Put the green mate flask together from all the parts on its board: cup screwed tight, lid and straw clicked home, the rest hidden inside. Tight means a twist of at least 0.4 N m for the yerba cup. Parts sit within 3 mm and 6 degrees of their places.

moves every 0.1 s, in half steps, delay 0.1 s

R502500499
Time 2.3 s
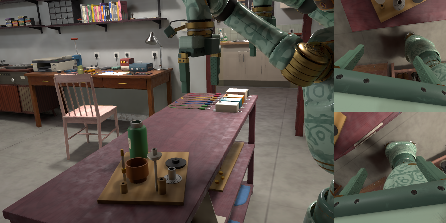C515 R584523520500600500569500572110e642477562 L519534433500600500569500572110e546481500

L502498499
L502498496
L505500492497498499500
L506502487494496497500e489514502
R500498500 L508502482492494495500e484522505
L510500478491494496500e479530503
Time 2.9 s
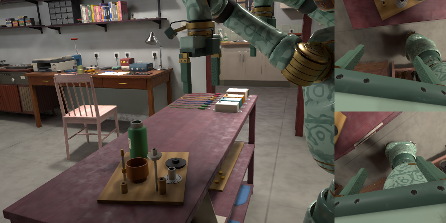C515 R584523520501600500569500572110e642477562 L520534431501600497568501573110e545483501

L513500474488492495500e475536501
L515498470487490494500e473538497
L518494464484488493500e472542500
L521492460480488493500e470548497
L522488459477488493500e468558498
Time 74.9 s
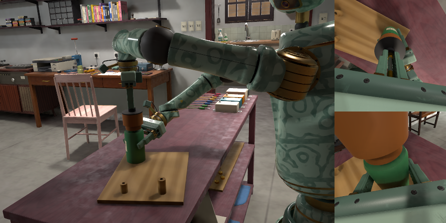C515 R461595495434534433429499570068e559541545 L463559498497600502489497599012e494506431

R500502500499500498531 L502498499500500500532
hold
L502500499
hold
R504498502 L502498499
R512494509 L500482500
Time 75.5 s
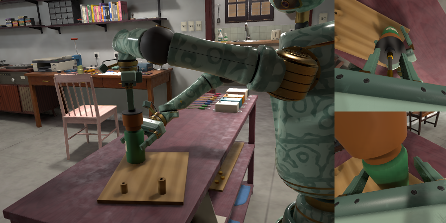C515 R461595496434534433429500570099e559541544 L463559498497600503489497599044e494506431

R522486522 L500460500
R539476542 L501432502
R553470555 L501410502
R561466559 L501398502
R560468558 L500402500
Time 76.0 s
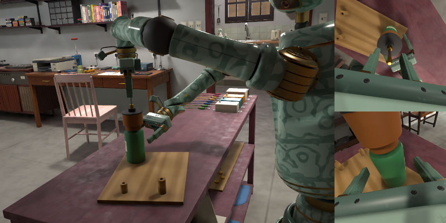C515 R468591504434535433429500570099e564535558 L463545498497600503489497599044e497499433

R547476544 L500424500
R531484528 L501448502
R515492514 L500474500
hold
hold
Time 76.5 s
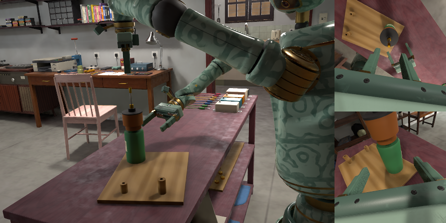C515 R479586514434534433429500570099e573529572 L463528498497600503489497599044e502490437

hold
hold
hold
L502500499
hold
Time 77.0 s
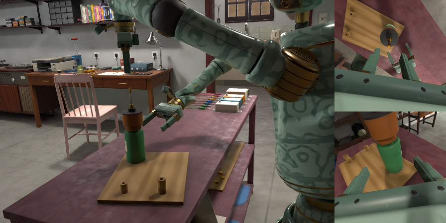C515 R479586514435535433428500570099e573529572 L463528498497600502489497599044e502490437

L502500499
hold
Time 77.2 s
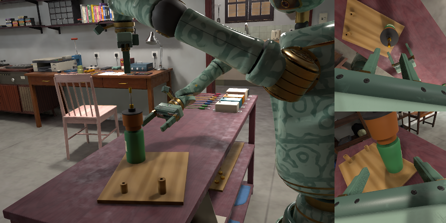C515 R479586514435535433428500570099e573529572 L463528498497600502489497599044e502490437

hold
hold
hold
hold
hold
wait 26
done
